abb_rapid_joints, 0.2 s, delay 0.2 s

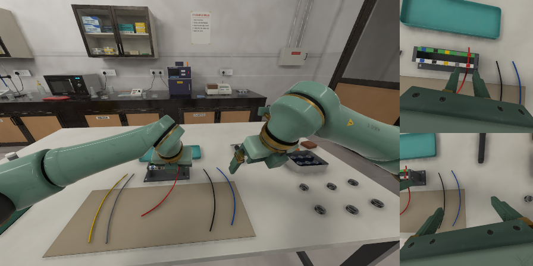R joints 108 59 -62 131 -143 129 23, 505 -248 129, 40 0 -92, -2 -100 0, 110. L joints 111 8 -84 88 -145 101 32, 627 -47 60, 44 -13 -89, -29 -96 0, 30. Torso joints 132. Base. Camera 257 -25 390, 86 -24 -46, -27 -96 0
T_ROB_R: MoveAbsJ [107.5,59.4,-61.7,131.3,-142.7,129.0,22.5], vmax, fine, tool0;
T_ROB_R: g_MoveTo 110.0;
T_ROB_L: MoveAbsJ [110.6,8.1,-83.8,87.6,-144.9,100.8,31.8], vmax, fine, tool0;
T_ROB_L: g_MoveTo 30.0;
Set_torso [132.3];
Set_base [0.0,0.0,0.0];

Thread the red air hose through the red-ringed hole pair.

T_ROB_L: MoveAbsJ [112.8,8.1,-83.5,88.2,-143.3,103.1,30.9], vmax, fine, tool0;
Set_base [0.1,0.0,0.0];
